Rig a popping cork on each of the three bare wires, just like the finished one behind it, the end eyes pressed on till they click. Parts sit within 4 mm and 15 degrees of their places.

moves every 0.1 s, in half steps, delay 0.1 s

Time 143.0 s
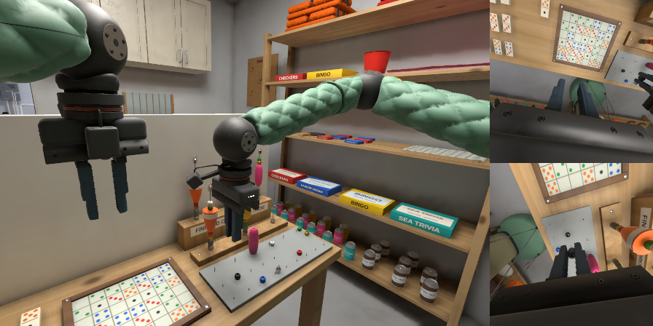C514 R497571366500600500445500583013e598485436 L453540325500600500578500563024e437501201

R525456548500540500500
R526458547500540500500
R527458548500540500500
R526462549501540499500
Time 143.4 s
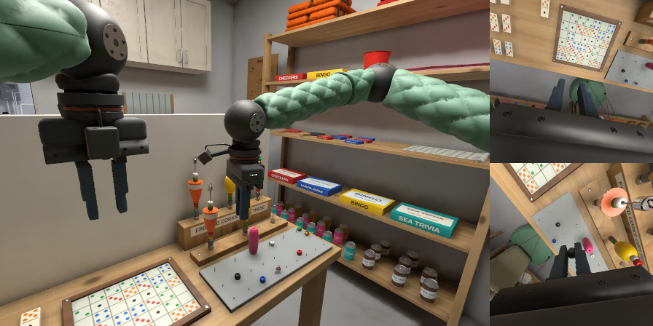C514 R501563376500600500470500596013e609480439 L453540325500600500578500563024e437501201

R525464548501540499500e535480506
R526464549500540500500e537480505
R526464549500540500500e539482508
R527466551500540500500e539486508
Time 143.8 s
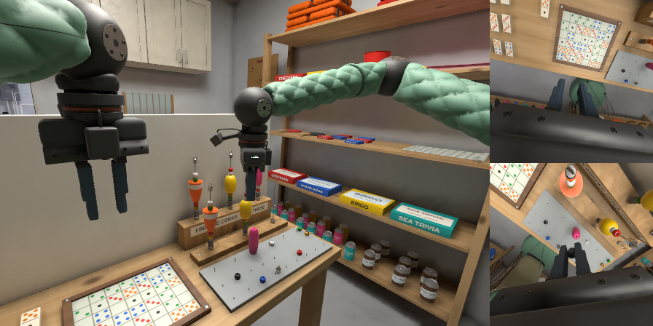C514 R506556386500600500499500600013e618475440 L453540325500600500578500563024e437501201

R527468551500540500500e536488507
R529468552500540500500e538488506
R527468551500538500500e534488504
R529470552500538500500e535490503
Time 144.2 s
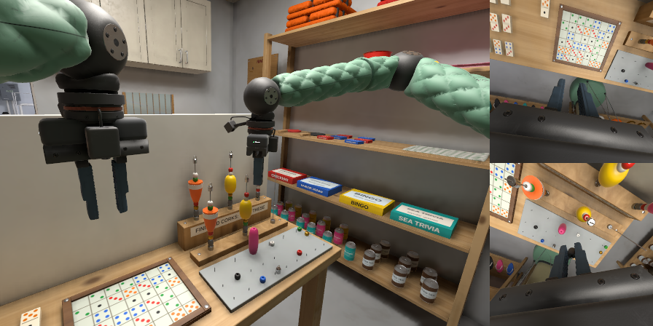C514 R512549398500600500530500595013e628471441 L453540325500600500578500563024e437501201

R527470554500540500500
R529472555500540500500
R529474555501540499500
R531476555501540499500
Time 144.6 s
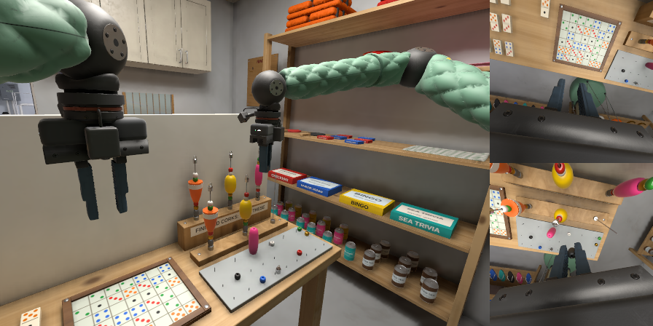C514 R517545408500600500553500585013e637468442 L453540325500600500578500563024e437501201

R529480552500538500500e528492501
R530480554501538501500e530492500
R527484551501534501500e525496501
R525492545500526500500e518506505
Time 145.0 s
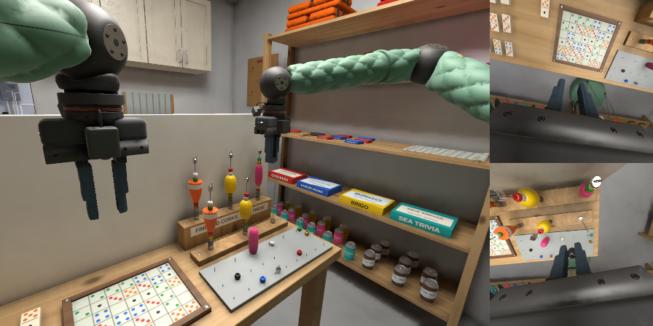C514 R522541419500600500573500568013e646466442 L453540325500600500578500563024e437501201

R521500541500514500500e512512508
R520510533e508516509
R513516520
R505514506
